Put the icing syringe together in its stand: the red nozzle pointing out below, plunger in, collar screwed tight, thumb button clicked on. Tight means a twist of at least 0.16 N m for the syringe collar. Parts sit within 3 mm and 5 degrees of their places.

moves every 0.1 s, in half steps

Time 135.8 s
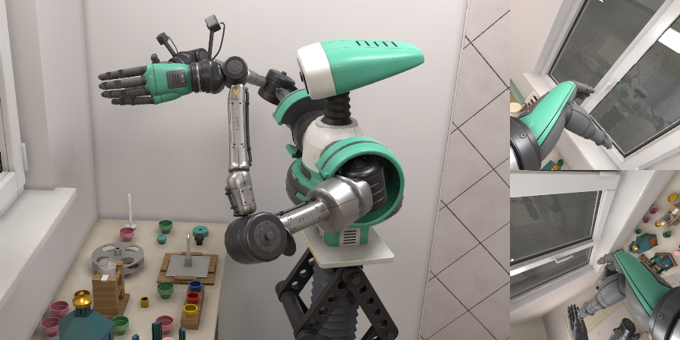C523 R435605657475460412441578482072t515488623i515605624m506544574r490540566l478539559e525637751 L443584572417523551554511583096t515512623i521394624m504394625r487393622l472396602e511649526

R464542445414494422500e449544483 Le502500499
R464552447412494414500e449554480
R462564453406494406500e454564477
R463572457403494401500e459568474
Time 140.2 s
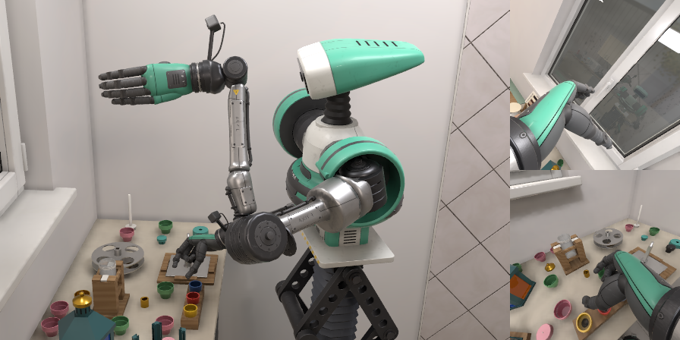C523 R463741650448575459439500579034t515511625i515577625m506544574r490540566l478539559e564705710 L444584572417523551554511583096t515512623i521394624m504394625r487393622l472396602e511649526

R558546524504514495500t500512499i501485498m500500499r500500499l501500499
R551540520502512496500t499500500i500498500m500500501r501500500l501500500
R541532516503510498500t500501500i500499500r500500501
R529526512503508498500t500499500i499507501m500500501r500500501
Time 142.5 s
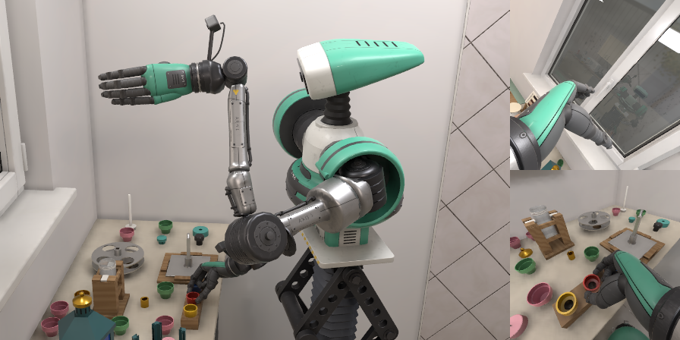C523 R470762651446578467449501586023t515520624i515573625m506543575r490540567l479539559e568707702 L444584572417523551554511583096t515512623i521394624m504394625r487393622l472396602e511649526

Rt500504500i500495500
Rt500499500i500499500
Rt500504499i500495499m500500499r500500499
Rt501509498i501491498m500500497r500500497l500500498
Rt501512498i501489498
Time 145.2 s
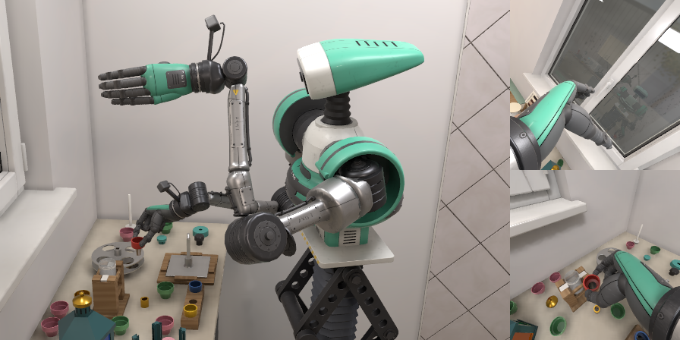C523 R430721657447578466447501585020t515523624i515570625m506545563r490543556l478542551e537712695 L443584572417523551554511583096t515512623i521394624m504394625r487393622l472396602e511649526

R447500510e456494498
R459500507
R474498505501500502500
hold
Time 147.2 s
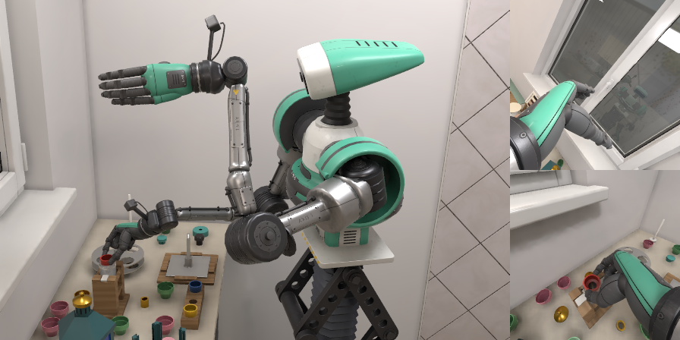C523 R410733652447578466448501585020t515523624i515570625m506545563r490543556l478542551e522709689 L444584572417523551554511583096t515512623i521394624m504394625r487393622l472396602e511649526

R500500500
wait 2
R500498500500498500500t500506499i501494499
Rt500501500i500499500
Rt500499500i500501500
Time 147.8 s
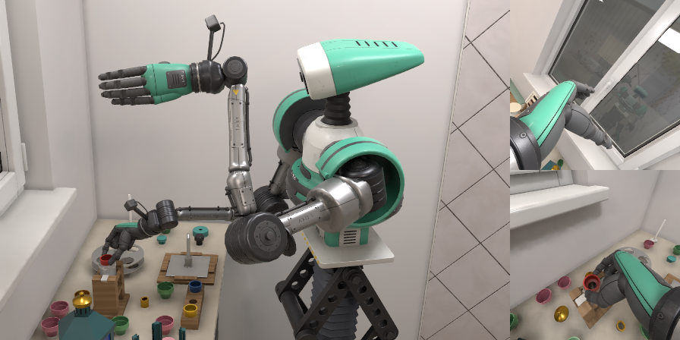C523 R410733652447578466447501585021t515522624i515571626m506545563r490543556l478542551e522709689 L443584572417523551554511583096t515512623i521394624m504394625r487393622l472396602e511649526

Rt500498500i500502500
Rt500498500i500502500
R501496502t500497500i500503500
R505484504t500495500i500505500m500499504r500499504l500500502
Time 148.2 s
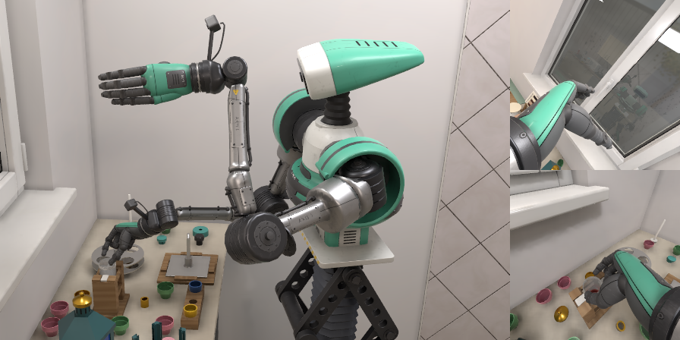C523 R410733652447578466447501585026t515519624i515575626m506545563r490543556l478542551e522709689 L443584572417523551554511583096t515512623i521394624m504394625r487393622l472396602e511649526

R509470506m500500506l500499503
R515452509m500500506r500498507l501498506
R519442511m500500506l500499503e501498513
R519440511m500499505r500501503e500496514
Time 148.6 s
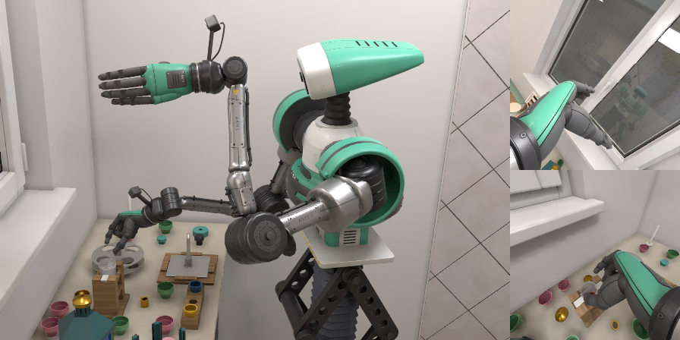C523 R413723654447578466447501585030t515515624i515578626m506544571r490541563l478540556e523709691 L443584572417523551554511583096t515512623i521394624m504394625r487393622l472396602e511649526

R516446511r500500502l500500502e498496511
R514454510500502500500m500500502r500500502l500500502e497498507
R510462508r500499502
R505478504l500500502
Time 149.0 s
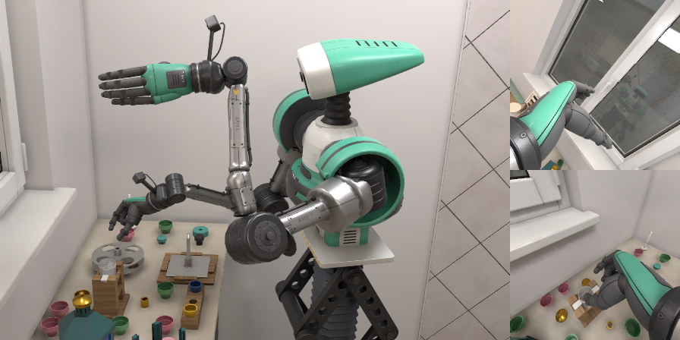C523 R416714656447578466447501585030t515515624i515578626m506544574r490541565l478540558e522709693 L443584572417523551554511583096t515512623i521394624m504394625r487393622l472396602e511649526

R503490501
hold
Rl501499501
hold
Rt500499500i500502500m500500501
Rt500493501i502509501m499501512
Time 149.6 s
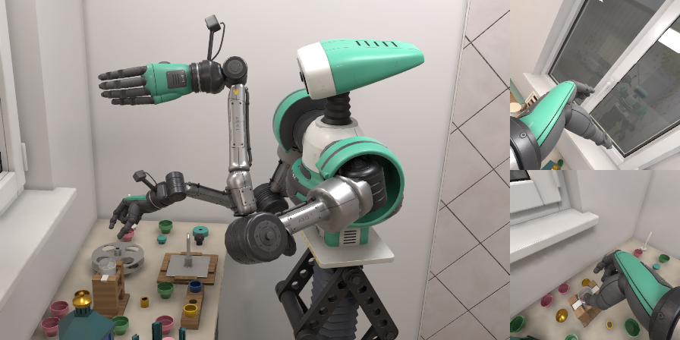C523 R416714656447578466447501585031t515515624i515579626m506543575r490540566l479539560e522709693 L443584572417523551554511583096t515512623i521394624m504394625r487393622l472396602e511649526

Rt500484501i505517501m498514534
Rt501477499i507523499m499544547
Rt501480498i506516498m501557536
Ri504510498m502547515
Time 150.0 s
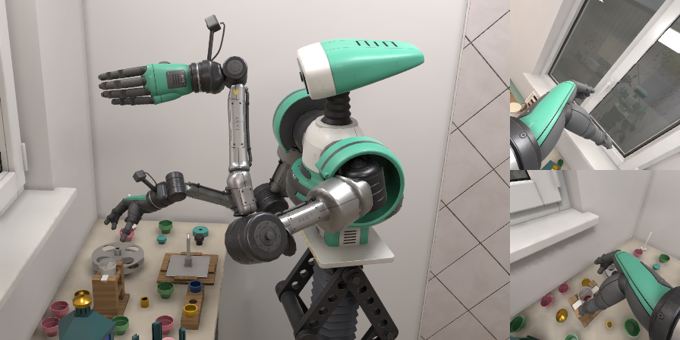C523 R416714656447578466447501585092t515490624i522603625m505591626r490540566l479539560e522709693 L443584572417523551554511583096t515512623i521394624m504394625r487393622l472396602e511649526

Rm501525502
Rm500509499
hold
hold
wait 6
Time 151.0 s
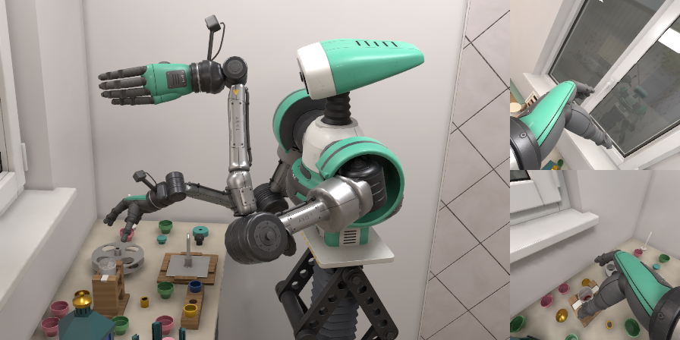C523 R416714656447578466447501585096t515488623i523606624m506606625r490540566l479539560e522709693 L443584572417523551554511583096t515512623i521394624m504394625r487393622l472396602e511649526

R502506522500504500500t500509501i500492501m500494500
R505512544499508503500t500515501i500487501m500489500
R508520571499514506500t500515501i500486501m500487501
R511522588498518508500t499512500i500489500m500487500
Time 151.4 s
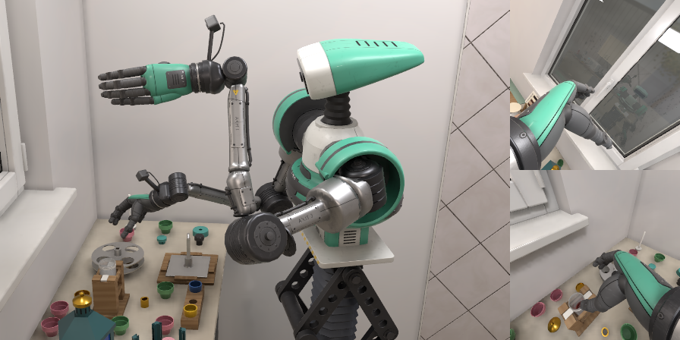C523 R417717666443576470453500588075t516503624i523591626m506594626r490540566l479539560e526709696 L443584572417523551554511583096t515512623i521394624m504394625r487393622l472396602e511649526

R513528601500520507500t499513500i500489500m500488500e543500541
R513530608500522507500t500514500i500490500m500488500e543498541
R511530609500522507500t500512500i500489500m500488500e543496537
R514530610498522508500t500510500i500488500m500488500e543496530
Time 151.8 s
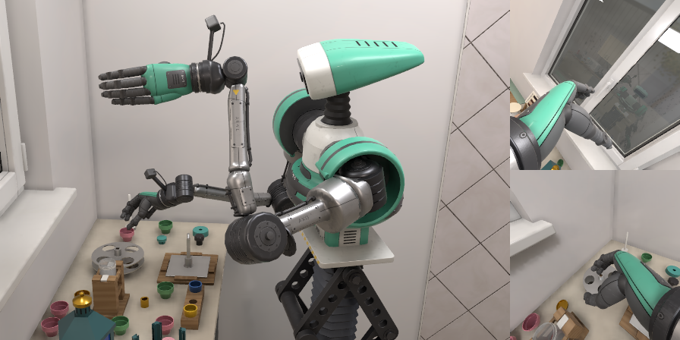C523 R419722685436573477465499594048t515517625i523580626m506581625r490540566l479539560e535709704 L444584572417523551554511583096t515512623i521394624m504394625r487393622l472396602e511649526

R514530610498522508500t500509500i500488500m500488500e539494527
R514532610500524507500t501500500i500499500m500499500e535494521
R513530608500524507500t501506499i500497499m500497499r500500499l500500498e528494518
R513530608500524507500t500502500i500497500m500496500r500500501l500500499e526496514
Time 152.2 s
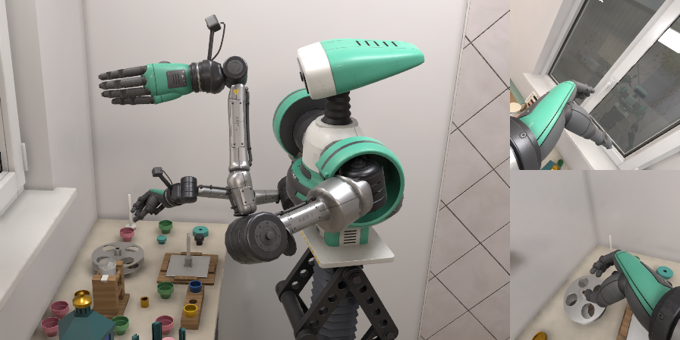C523 R421728710428569488482498598032t516525624i523571625m506572625r490540565l479539559e542708709 L444584572417523551554511583096t515512623i521394624m504394625r487393622l472396602e511649526

R513532608500522507500t500502500i500497500m500497500r500500501e520496513
R511530609499522510500t500505499i500495499m500497499r500500499l500500499e515496509
R511530609499522510500t499500500i500499500m501500500r499500500l500500501e510496508
R513530608500524507500t500504500i500498500m500498500r500500499l500500501e504498507
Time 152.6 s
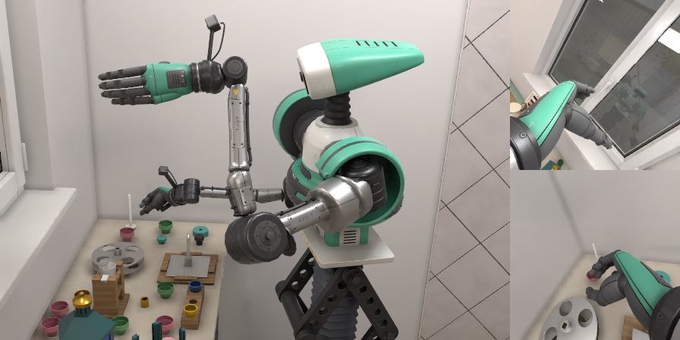C523 R423734732423564499497498600025t515527624i523567625m506569625r490540565l479539559e545707711 L444584572417523551554511583096t515512623i521394624m504394625r487393622l472396602e511649526

R513530608500524507500t500499501i500501501m500499501r500500501e497498507
R512530607500522507500t500499500e492498505
R511528602500522507500e489496505
R510526593499520506500
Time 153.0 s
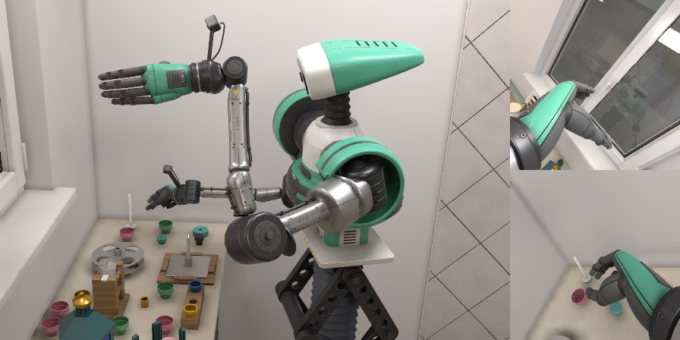C523 R425739752421561509511499599026t515527624i523567626m506568626r490540566l478539560e544706712 L443584572417523551554511583096t515512623i521394624m504394625r487393622l472396602e511649526

R509522580499518506500
R507518567500514504500
R506514551500512504500
R505508537499508503500
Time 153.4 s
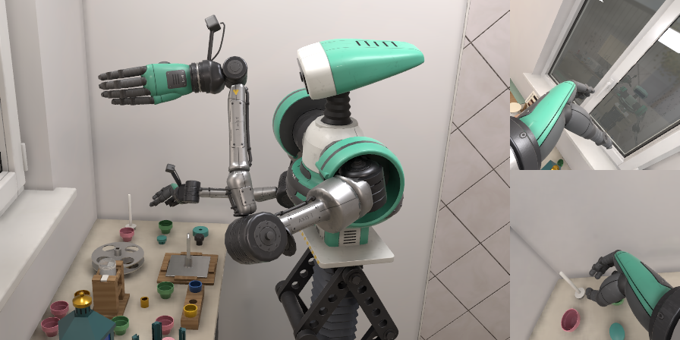C523 R426743767420557518522500598026t515526624i523567626m506568626r490540566l478539560e541706713 L443584572417523551554511583096t515512623i521394624m504394625r487393622l472396602e511649526

R503506519
R501502509500502500500
R500500500
hold
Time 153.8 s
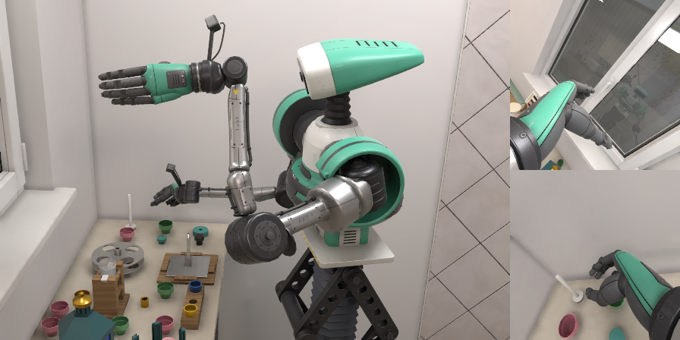C523 R426744769420557519523500597026t515526624i523567626m506568626r490540566l478539560e540706713 L444584572417523551554511583096t515512623i521394624m504394625r487393622l472396602e511649526

hold
hold
R479502504
R453506509501500502500e450492504
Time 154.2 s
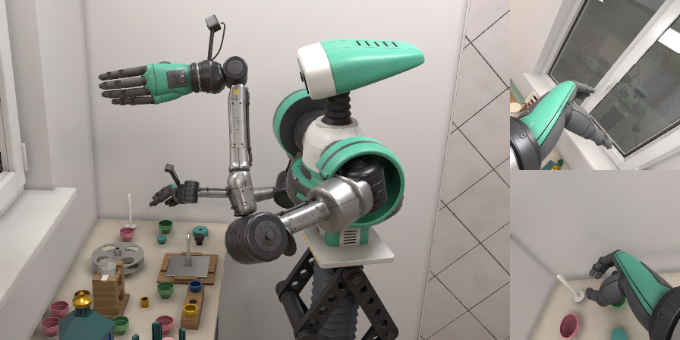C523 R425744769420557519523500597026t515526624i523567626m506568626r490540566l478539560e538706713 L444584572417523551554511583096t515512623i521394624m504394625r487393622l472396602e511649526

R429510512e423486502
R422512512e412480497
R425508513498500501500
R437506512
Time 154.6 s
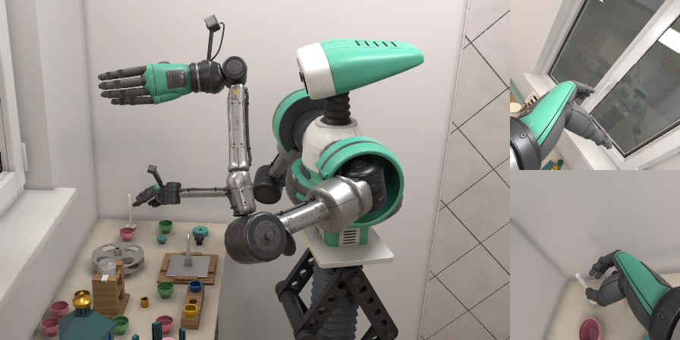C523 R409746772420556519523501597026t515526624i523567626m506568626r490540566l478539560e522702712 L443584572417523551554511583096t515512623i521394624m504394625r487393622l472396602e511649526

R454504510
R467502507
R483502504
R494500502
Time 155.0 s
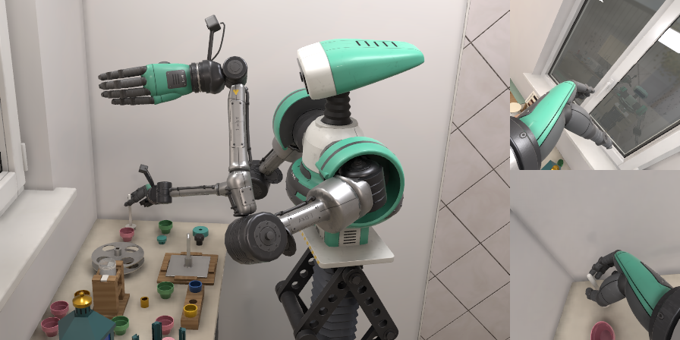C523 R403747774420556519524501597026t515526624i523567626m506568626r490540566l478539560e512698711 L443584572417523551554511583096t515512623i521394624m504394625r487393622l472396602e511649526

R500500500
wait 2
Rt500504500i500493499m500494499
hold
Rt500504500i500494500m500495500
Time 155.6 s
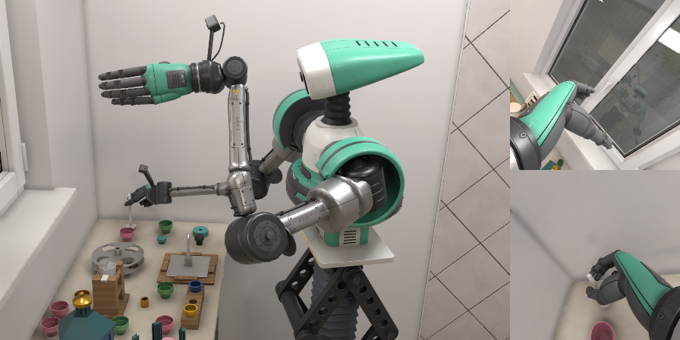C523 R403747774420556519524501597017t515530624i523561625m506562625r490540566l478539560e512698711 L443584572417523551554511583096t515512623i521394624m504394625r487393622l472396602e511649526

Rt500504500i500496500m500496500
Ri500496500m500496500
Rt500504500i500495500m500495500
Rt500504500i500495500m500496500
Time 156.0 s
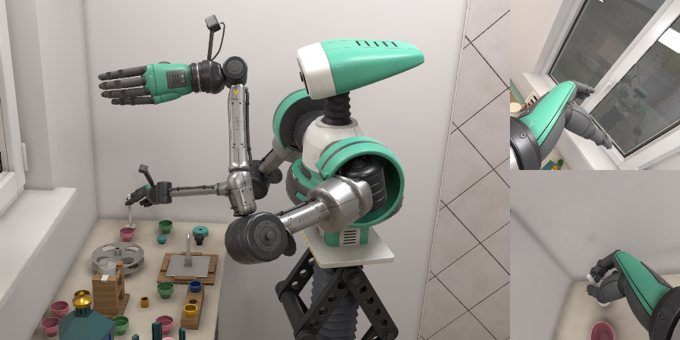C523 R403747774420556519524501597008t515534624i523556626m506557625r490540566l478539560e512698711 L443584572417523551554511583096t515512623i521394624m504394625r487393622l472396602e511649526

Rt500504500i500495500m500496500
Rt499500500i500497500m500499500
Rt500504499i500499499m500498499r500500499l500500499
Rt501509497i499497498m500497498r500500497l501500497
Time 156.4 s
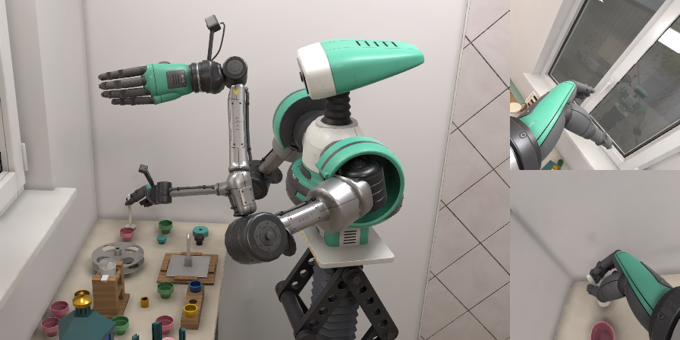C523 R403747774420556519524501597005t515535624i524553625m506556625r490540566l478539559e512698711 L444584572417523551554511583096t515512623i521394624m504394625r487393622l472396602e511649526

Rt501510497m500496498
Rt501510497i499496499m500495498r500500497l501501497
Rr500500497l501501497
Rr500500497
Rr500500497l500500498
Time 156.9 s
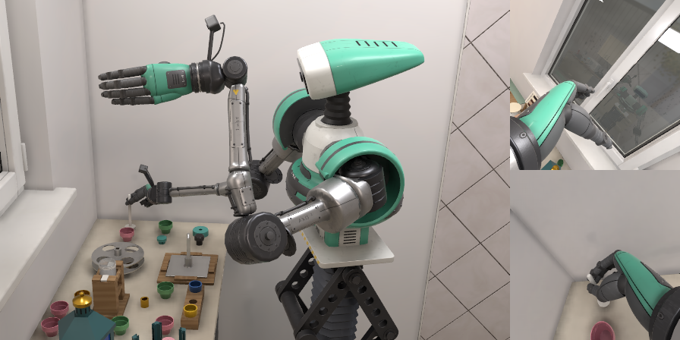C523 R403747774420556519524501597003t516536624i523553625m507556625r490540561l479540555e512698711 L443584572417523551554511583096t515512623i521394624m504394625r487393622l472396602e511649526

hold
R500496500r500501497l500500498
R500480500
R500458500
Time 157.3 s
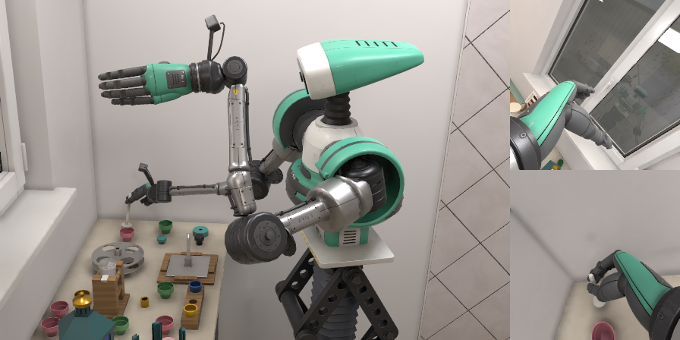C523 R403745774420556519524501597003t516536624i523552625m507556625r490541558l479540552e512698711 L443584572417523551554511583096t515512623i521394624m504394625r487393622l472396602e511649526

R501432494t500507498i500498499r499501498l500501499
R504414488500498500500t500506498m499496498r499501499
R504400473500494500500r500502499l500501500e536506519
R507394462502492499500t500507498r500501500e537504521
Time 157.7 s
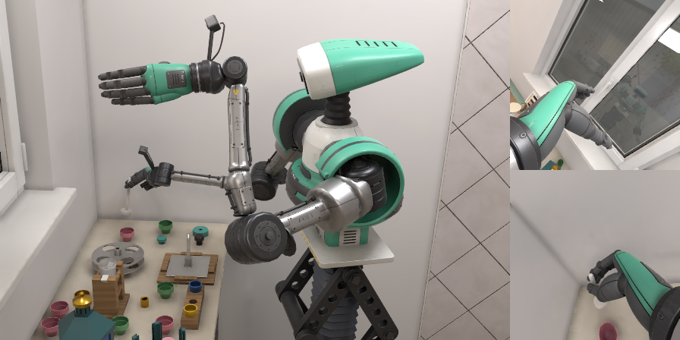C523 R404727770419557517521501598003t516536624i524553625m506556625r490542557l478541552e518700714 L443584572417523551554511583096t515512623i521394624m504394625r487393622l472396602e511649526

R508394450502488499500t500508498m500495498l500501500e532504517
R511400440500488500500t500509497i499497499e528504510
R512418423500484500500r500501499e528506506
R514438408502480499500l500500499e529510500
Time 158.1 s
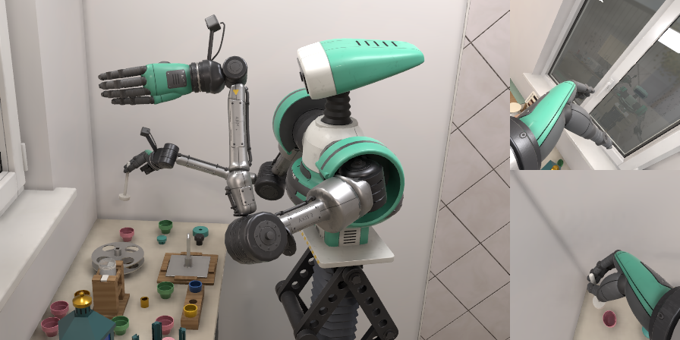C523 R406709756419557509511500599002t516537624i524553625m506556625r490543556l478542551e524701716 L443584572417523551554511583096t515512623i521394624m504394625r487393622l472396602e511649526

R517466397501478497500e532514494
R517484389501478497500e531516489
R517496387501476497500e532514487
R518500384501476497500e529514486
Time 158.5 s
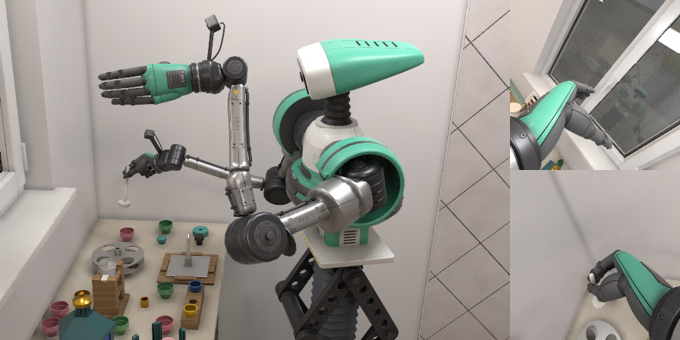C523 R410706733419559497496499600002t516537624i523553625m506556625r490543556l478542551e530704714 L443584572417523551554511583096t515512623i521394624m504394625r487393622l472396602e511649526

R519500385501476497500e526512485
R519500385501476497500e522512486
R517500387499476498500e516510485
R516500385499476498500t499507498i499498499e512510485
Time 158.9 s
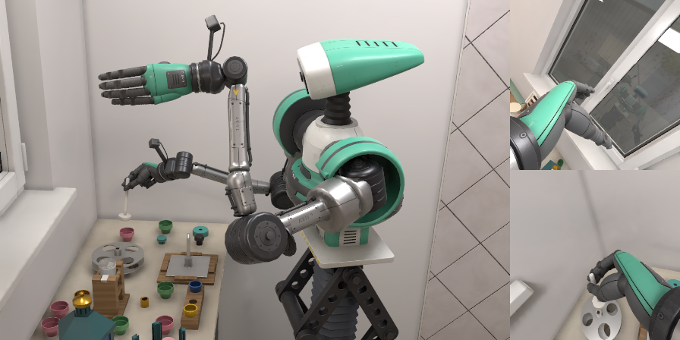C523 R414706710422560484480499598002t516537624i523553625m506556625r490543556l478542551e535706711 L444584572417523551554511583096t515512623i521394624m504394625r487393622l472396602e511649526

R516498385501476497500t499506498e506508484
R518498384501476497500t499505499i500499500r500499501l501500501e504508483
R518498384501474497500e500508481
R517500387501476497500e497508481
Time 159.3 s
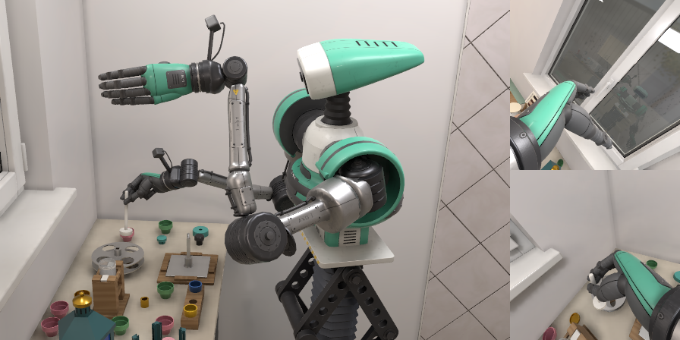C523 R418706686427562472464499593003t515536624i524553625m506556625r490543557l478542551e536708708 L443584572417523551554511583096t515512623i521394624m504394625r487393622l472396602e511649526

R516498392501476497500e493508478
R516496399501478497500t499507498i499498499e490506478
R515500412499482498500e491506479
R512498426499484498500r500501499
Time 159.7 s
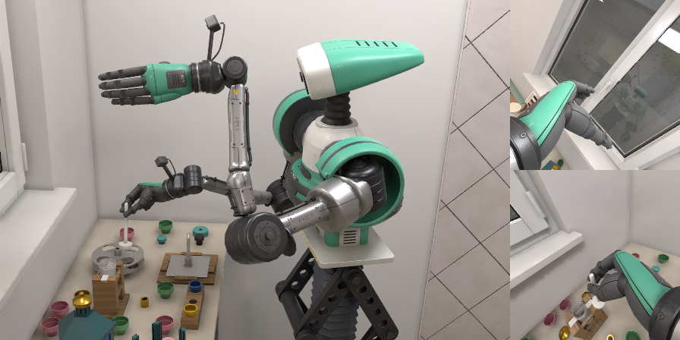C523 R421706666432563463452499588003t515536624i523553625m506556625r490542557l478542552e534709703 L443584572417523551554511583096t515512623i521394624m504394625r487393622l472396602e511649526

R508500445499488498500
R506498461500490500500l500500499
R503500479
R502498492500498500500
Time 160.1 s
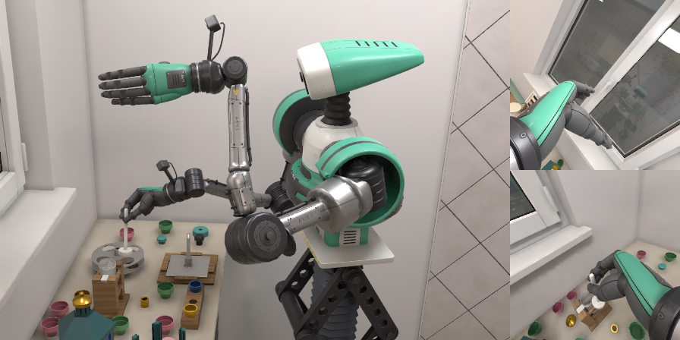C523 R422706659434564459447499585003t515536624i523553625m506556625r490543556l478542551e533710700 L443584572417523551554511583096t515512623i521394624m504394625r487393622l472396602e511649526

hold
hold
hold
R488502493502500499500
R476504485505500497500
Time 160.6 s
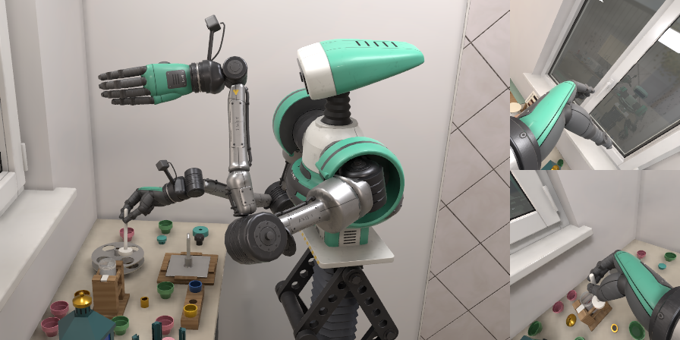C523 R422706659435564459447500585003t515536624i523553625m506556625r490543556l478542551e532710700 L444584572417523551554511583096t515512623i521394624m504394625r487393622l472396602e511649526

R462504474508500495500
R456504472509500496500e448492474
R457504473509500496500
R462506477508500495500
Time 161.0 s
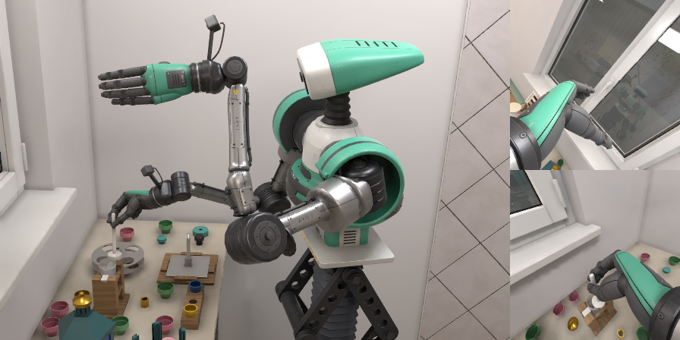C523 R415707654436568463447496585003t515536624i523553625m506556625r490543556l478542551e523709695 L443584572417523551554511583096t515512623i521394624m504394625r487393622l472396602e511649526

R472504482505498497500
R480502487503498498500
R490500495
hold
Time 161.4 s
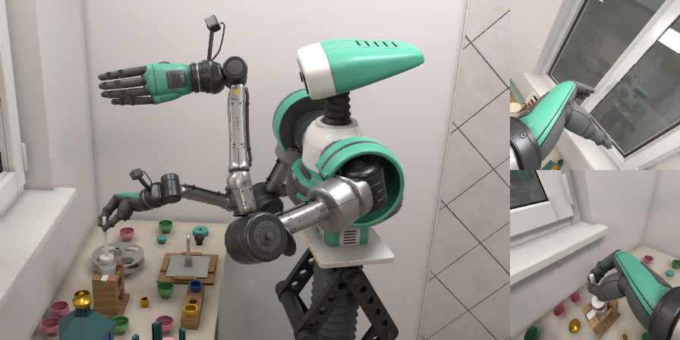C523 R409708651438571465446495584003t515536624i523553625m506556625r490543556l478542551e518708691 L443584572417523551554511583096t515512623i521394624m504394625r487393622l472396602e511649526

hold
hold
R500504500
R501508502
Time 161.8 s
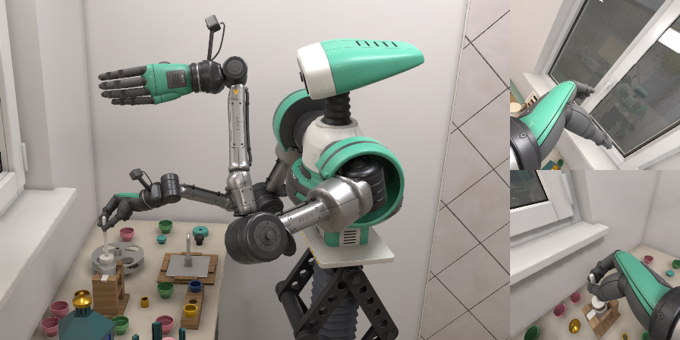C523 R409709651438571465446495584003t515536624i523553625m506556625r490543556l478542551e518708691 L443584572417523551554511583096t515512623i521394624m504394625r487393622l472396602e511649526

R501512502
R501514502
R500514500
R500514500
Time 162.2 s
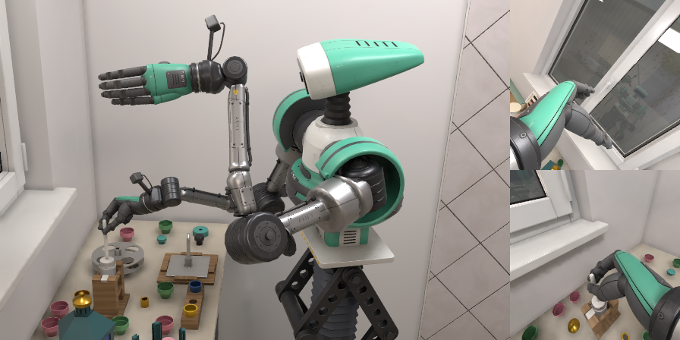C523 R409711652438571465446495584003t515536624i523553625m506556625r490543556l478542551e519708692 L443584572417523551554511583096t515512623i521394624m504394625r487393622l472396602e511649526

R500516500
R500524500t499508497i500499500m499494497
R502538499
R502552499e510502505
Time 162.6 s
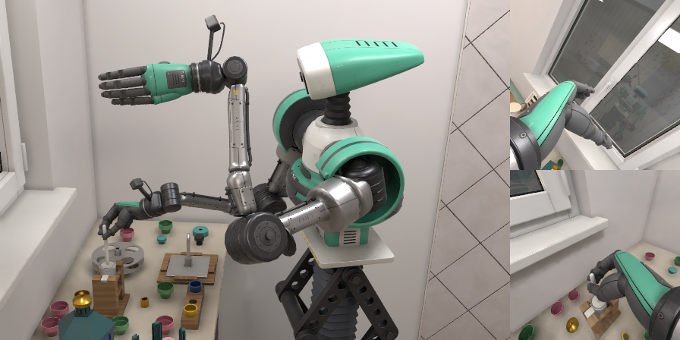C523 R409716652438571465446495584003t515537624i523553625m506556625r490543556l478542551e521709692 L443584572417523551554511583096t515512623i521394624m504394625r487393622l472396602e511649526

R502556499
R500550500
R500540500i500498499
R502528499
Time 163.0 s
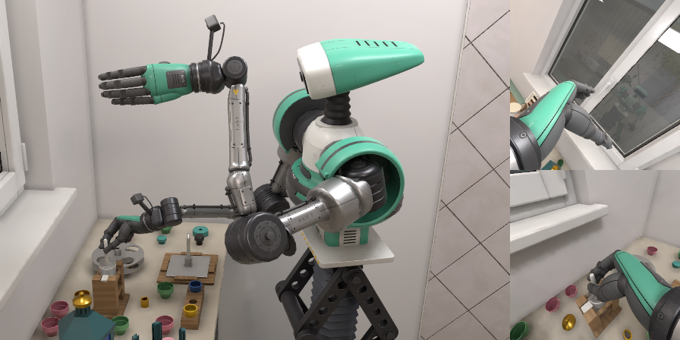C523 R409727651438571465446495584002t515537624i523553625m506556625r490543556l478542551e523709692 L443584572417523551554511583096t515512623i521394624m504394625r487393622l472396602e511649526

R502514499
hold
hold
Rt499506498i500499500m500495498
Rt500502499m500498499
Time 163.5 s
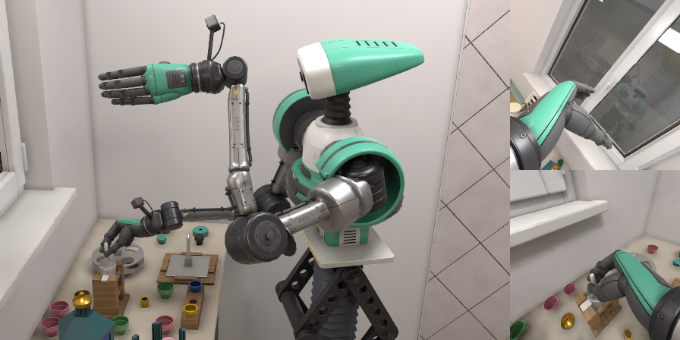C523 R409729651438571465446495584002t515537624i524553625m506556625r490543556l478542551e523709692 L443584572417523551554511583096t515512623i521394624m504394625r487393622l472396602e511649526

Rt500499500i500501500m500501500
Rt500499500
Rt500498500i500503500m500502500
R502498503t500498500i500503500m500503500
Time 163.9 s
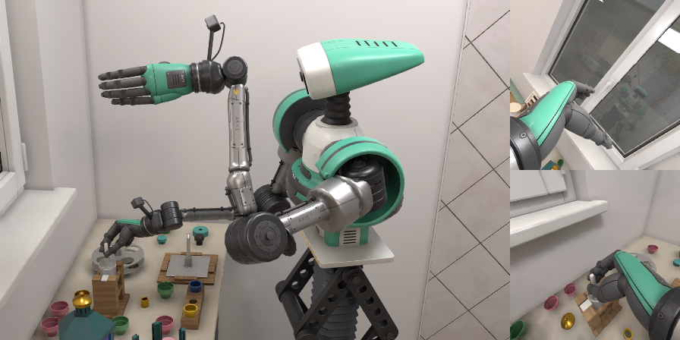C523 R409729651438571465446495584006t515535624i524554625m506557625r490543556l478542551e523709692 L443584572417523551554511583096t515512623i521394624m504394625r487393622l472396602e511649526

R518490512t500495500i500508500m500506500r500499501l500499501
R537484528502500499500t500489500i500514500m500511500r500500503
R552484552504500495500t500484500i500518500m500515500r500499505l500499504e541500552
R559488574506500491500t500482500i500519500m500517500r500499503e546494568
